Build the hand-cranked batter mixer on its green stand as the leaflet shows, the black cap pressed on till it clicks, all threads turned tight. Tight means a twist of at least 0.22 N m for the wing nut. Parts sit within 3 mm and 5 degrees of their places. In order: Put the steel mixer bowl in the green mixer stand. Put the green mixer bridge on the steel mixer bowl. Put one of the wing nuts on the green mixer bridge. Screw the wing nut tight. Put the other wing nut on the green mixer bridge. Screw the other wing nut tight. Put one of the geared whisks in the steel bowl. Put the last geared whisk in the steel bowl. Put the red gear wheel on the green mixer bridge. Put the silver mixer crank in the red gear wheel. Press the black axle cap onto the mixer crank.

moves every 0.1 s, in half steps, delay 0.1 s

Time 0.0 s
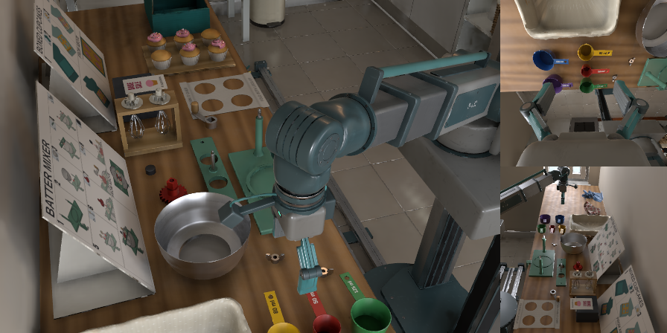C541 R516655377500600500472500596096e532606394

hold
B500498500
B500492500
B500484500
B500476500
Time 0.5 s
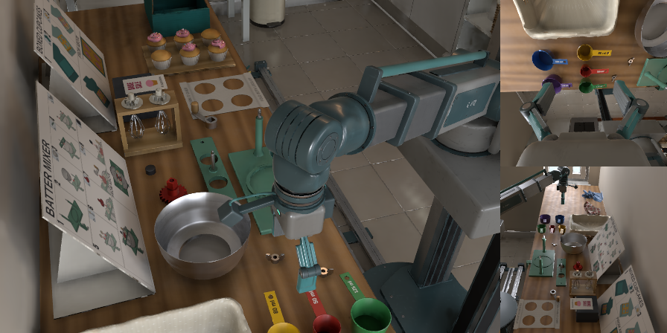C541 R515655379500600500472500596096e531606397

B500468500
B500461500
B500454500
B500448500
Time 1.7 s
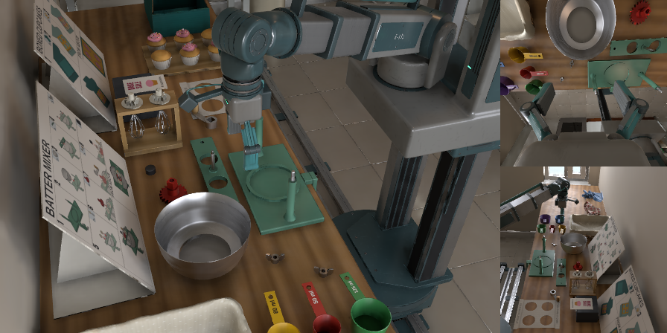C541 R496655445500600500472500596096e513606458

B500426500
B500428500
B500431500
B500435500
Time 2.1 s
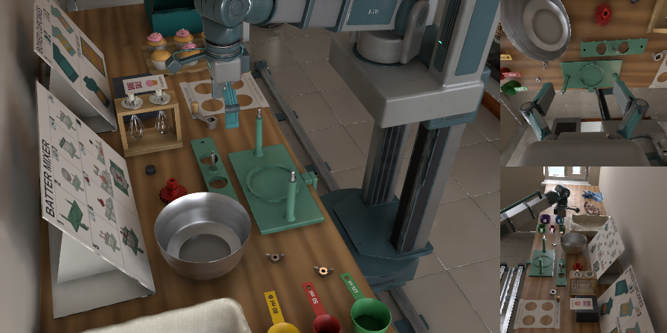C541 R488655474500600500472500596096e505606488

B500439500
B500444500
B500450500
B500457500
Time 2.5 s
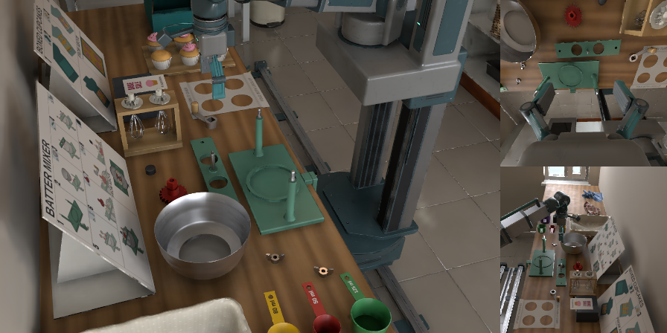C541 R481655498500600500472500596096e498606513

B500463500
B500471500
B500478500
B500487500
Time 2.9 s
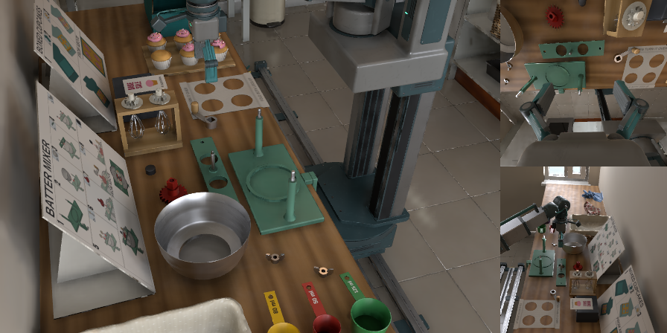C541 R476655513500600500472500596096e492606530

B500494500
hold
hold
hold
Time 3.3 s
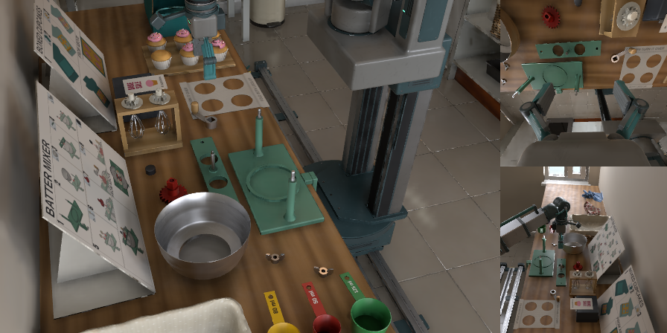C541 R476655514500600500472500596096e492606531

hold
R498494483500506500460
R495490462502512499460
R489496424504524498460
R484508393504532495500
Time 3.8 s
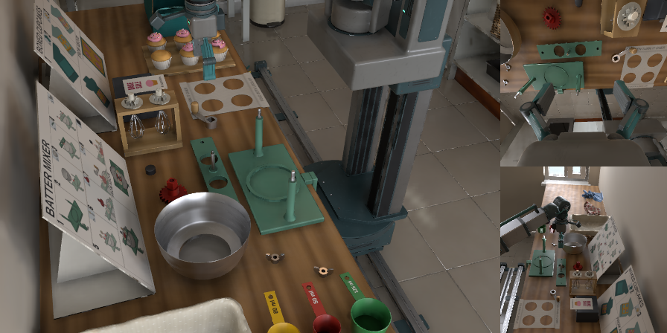C541 R476654512500600500475500597096e492606530

R481524367504538495460
R479534355504542495463
R480542352505544497500
R477546351505546497500
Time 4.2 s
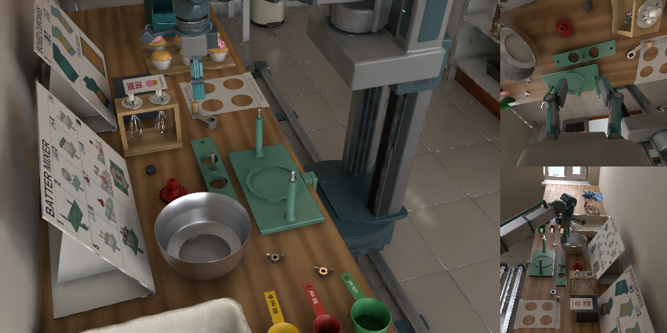C541 R473657492503600503496497600041e486608506

R478550353505546497500
R478552353505544497500
R481554354506544499500
R479554355506544499500
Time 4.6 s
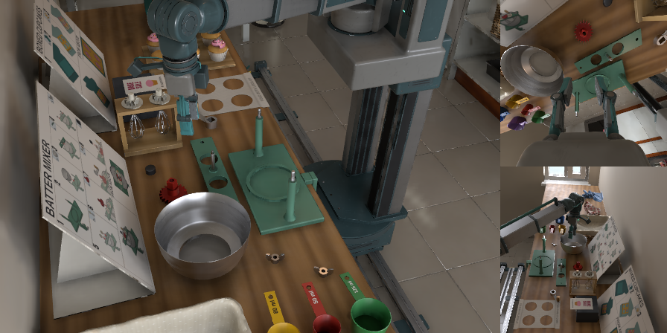C541 R470665469505600506520494598040e480615483

R479556355506544499500
R479558355506544499500
R480560356508544498500
R480562356509544500500
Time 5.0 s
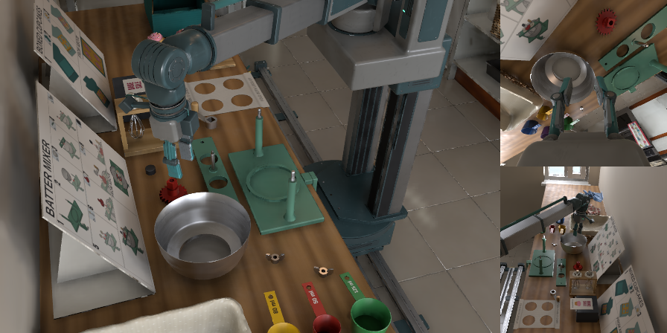C541 R467673449507599508539490591040e476620465

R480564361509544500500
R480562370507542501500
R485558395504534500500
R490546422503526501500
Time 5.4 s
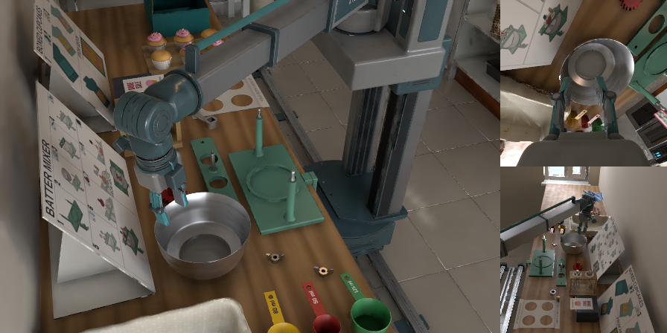C541 R463684425510599511562485577040e470631438

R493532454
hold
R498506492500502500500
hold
